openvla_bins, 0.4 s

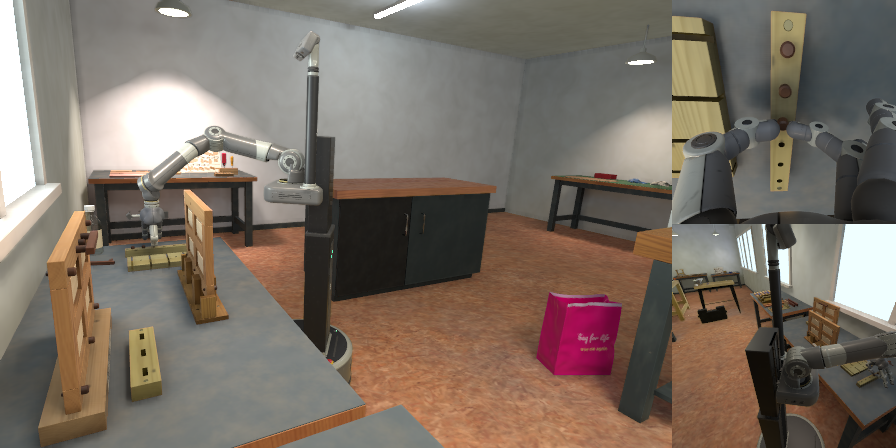R -823 91 1772, -8 96 26, -46 -27 84, 7, tips 0 -17 158, 30 108 170, 0 13 160, -30 107 170. Base. Camera 567, 5 -97 -22

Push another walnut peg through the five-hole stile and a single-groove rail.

134 102 120 125 125 133 0 128 129 128 128 123 131 128 128 128 128 122 130 128 128 128
